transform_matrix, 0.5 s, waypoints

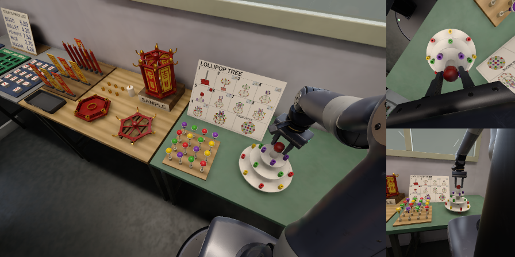R 450 44 204, -1 -1 -100, 50 87 -1, 41. Base. Camera 8 185 757, 55 26 -80, 42 -91 0
matrix: -0.867 0.498 -0.007 0.450 0.498 0.867 -0.009 0.044 0.002 -0.011 -1.000 0.204; gripper: 0.041
base: 0.000 0.000 0.000

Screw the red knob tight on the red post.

matrix: -0.994 0.113 -0.009 0.449 0.113 0.994 -0.007 0.044 0.009 -0.008 -1.000 0.204; gripper: 0.019
base: 0.000 0.000 0.001
